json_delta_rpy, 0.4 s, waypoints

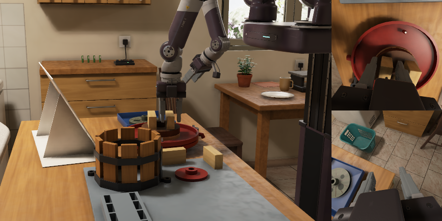R 248 -457 163, 40 -56 -73, -82 -58 0, 54. L 446 1 110, 0 1 -100, 99 -17 0, 43. Base. Camera 782 1371 465, -22 -95 -23, -97 22 1

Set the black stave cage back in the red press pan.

{"right": {"position": {"x": 0.0, "y": -0.1, "z": -0.1}}, "left": {"position": {"x": 0.1, "y": 1.4, "z": 21.1}, "rotation": {"roll": -0.6, "pitch": -0.1, "yaw": 0.0}}, "base": {"forward": 0.0, "left": 0.1, "turn_left": 0.0}}
